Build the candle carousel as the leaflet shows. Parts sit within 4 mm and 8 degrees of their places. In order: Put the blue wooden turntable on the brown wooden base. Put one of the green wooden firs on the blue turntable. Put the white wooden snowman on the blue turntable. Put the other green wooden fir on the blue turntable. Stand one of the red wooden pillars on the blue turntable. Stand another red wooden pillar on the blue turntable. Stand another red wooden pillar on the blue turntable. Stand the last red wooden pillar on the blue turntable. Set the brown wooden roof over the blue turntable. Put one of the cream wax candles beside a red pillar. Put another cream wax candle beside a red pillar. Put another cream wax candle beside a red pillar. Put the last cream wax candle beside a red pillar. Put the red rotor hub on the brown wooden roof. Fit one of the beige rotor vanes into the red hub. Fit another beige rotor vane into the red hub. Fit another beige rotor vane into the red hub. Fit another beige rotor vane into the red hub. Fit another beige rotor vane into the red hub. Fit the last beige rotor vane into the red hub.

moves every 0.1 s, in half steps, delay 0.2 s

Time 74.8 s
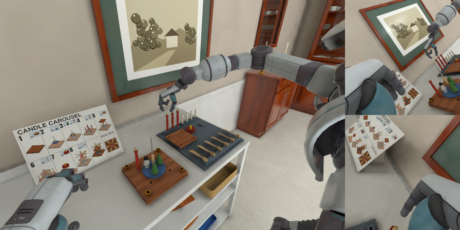C528 R490618493495600501402495518019t521531653i523585655m509555593e630543502 L440592312495586551508551415062t522483653i530401654m506401654e527625239

R500510500
R500522500
R500538500
R499544502
R500540503
R502526501
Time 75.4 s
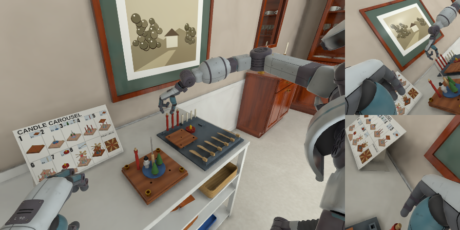C528 R490623493495600501402495518019t521531653i523585655m509555593e630545502 L440592312495586551508551415062t522483653i530401654m506401654e527625239

R501514498e500502500
Re498494499
hold
Ri500499500
Rt500504500i500496500
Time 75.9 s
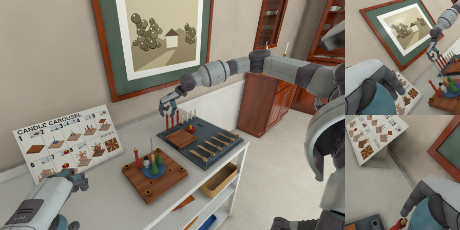C528 R490628493495600501402495518019t521531653i523585655m509555593e629548502 L440592312495586551508551415062t522483653i530401654m506401654e527625239

Rt500507500i501492500
Rt500510500i501490500
Rt500510500i501490500
Ri501496500
Rt500497500i500499500
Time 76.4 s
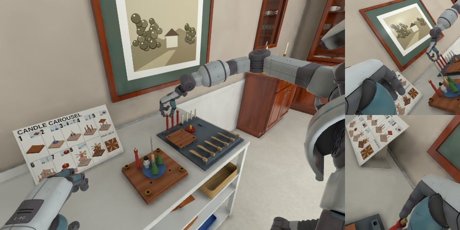C528 R490628493495600501402495518007t521538653i524577655m509555593e629548502 L440592312495586551508551415062t522483653i530401654m506401654e527625239

Rt501502499i501494498m500500499
Rt501508497i502488496m500499496
Rt501514496i502486495
Ri502488496m500500496
Rt501514496i502488496m500500496
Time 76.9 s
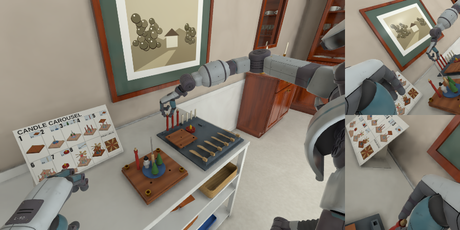C528 R490628493495600501402495518004t522540653i524573654m509554590e629548502 L440592312495586551508551415062t522483653i530401654m506401654e527625239

Rm500500496
Rm500500496
Rm500500496
R500498500
R500488500t502513496m500500496
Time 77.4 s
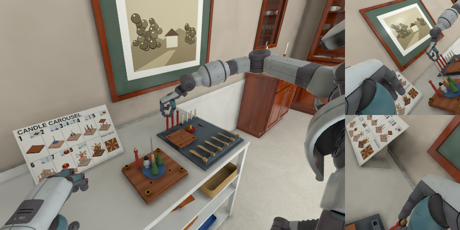C528 R490628493495600501402495518003t521540652i524573654m509554584e629548502 L440592312495586551508551415062t522483653i530401654m506401654e527625239

R500476497
R496468485
R494466465m500501498
R488470439
R484476418e471478488
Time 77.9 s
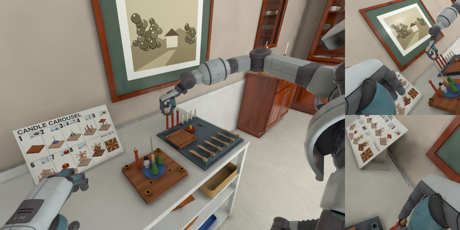C528 R490623491495600501402495518003t521540652i524573654m509554580e629546502 L440592312495586551508551415062t522483653i530401654m506401654e527625239

R480482403e464478485
R480484397e454478481
R480486397
R478484399
R480488397e446492475
